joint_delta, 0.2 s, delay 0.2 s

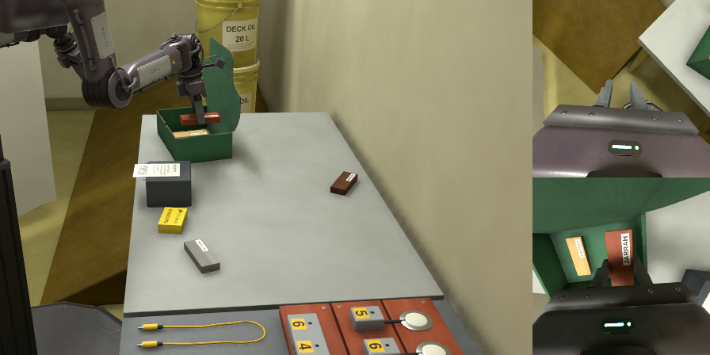R joints 4 7 -16 95 -14 -90 60, 481 -157 118, 14 -9 -99, -49 -87 1, 41. L joints -27 4 14 121 -33 -63 25, 403 279 150, 47 0 -88, 0 -100 0, 30. Torso joints 903. Base. Camera -729 -1484 776, 68 60 -43, 67 -74 3

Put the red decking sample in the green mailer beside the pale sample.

R564522406319472646582518 L499499501501499500500500 B500500500
